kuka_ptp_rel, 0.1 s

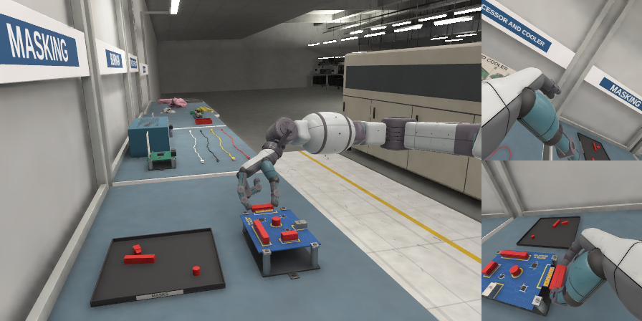R joints -32 72 73 100 115 -53 14, 582 -645 68, 16 63 -76, 96 -28 -2, 35, tips 22 20 153, 22 96 154, 9 56 79. L joints 85 18 -7 125 53 -79 71, 713 39 357, 18 -92 -34, -96 -10 -26, 119, tips 21 14 152, 30 -130 154, 6 -130 154. Torso joints 286. Base. Camera 1048 144 434, -44 -86 -26, -88 47 -3

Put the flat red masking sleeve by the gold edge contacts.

R: PTP_REL {A1 -0.01, A2 0.12, A3 -0.10, A4 0.12, A5 -0.11, A6 0.19, A7 0.21}
R: GRIP(19.7)
